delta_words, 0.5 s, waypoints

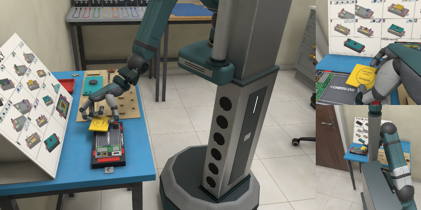R -172 499 689, -1 73 -68, -100 0 2, 33, tips 15 12 111, 16 76 107, 6 44 67. Base. Camera 542, 1 53 85, 100 -3 0

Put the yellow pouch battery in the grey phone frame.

R right 0 tipaway 0 close 15t500503500i501497499 B544502559
